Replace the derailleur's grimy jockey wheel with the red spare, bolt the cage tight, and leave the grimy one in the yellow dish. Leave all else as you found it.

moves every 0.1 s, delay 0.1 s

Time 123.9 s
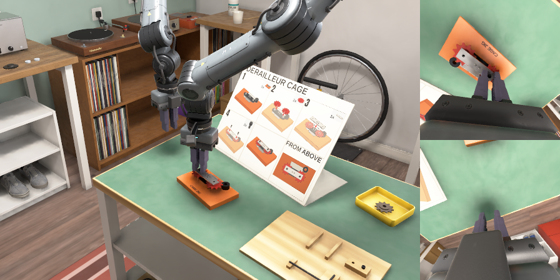C529 R469651540500600500420500440020e459526590 L494662497500600500402500518014e545551458

L500500499500443500500
L500500501500442500500
L501501500500442500500
L500500501500443500500
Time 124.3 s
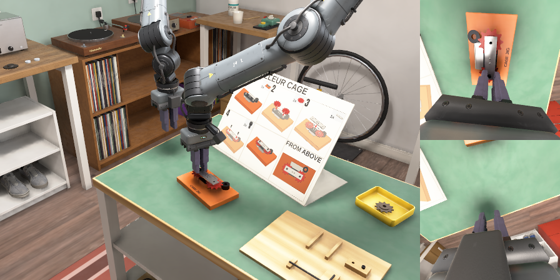C529 R469651540500600500420500440020e459526590 L494662497500600500418500443014e551556459

L500500500500443500500
L499500500500443500500e519512510
L500501500499443500500
L499500501499443500500
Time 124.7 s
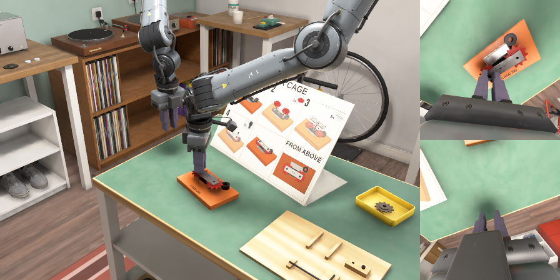C529 R469651540500600500420500440020e459526590 L494662497500600501493501400014e560562463

L500500501500443500500
L500500500500443501500
L500500500499443501500
L500500501499443500500e512504517
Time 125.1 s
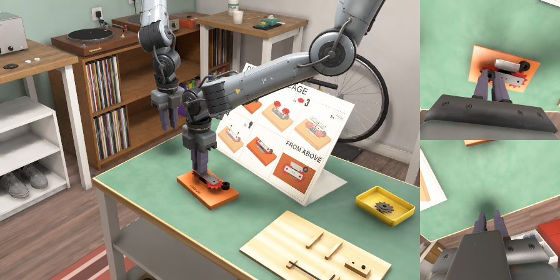C529 R469651540500600500420500440020e459526590 L494662496500600501573500432014e569567471

L499500501500443500500
L499499500500443501500e507502517
L500500501499445501486
L499500500499453500500e502500513
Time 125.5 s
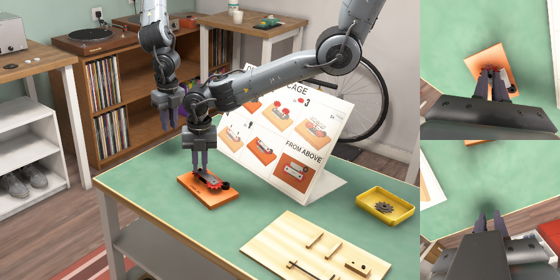C529 R469651540500600500420500440020e459526590 L494662496500600501597500525014e574568481

L499500501499465500500e500500505
L499500500499481500500
L499500500500494500500
hold
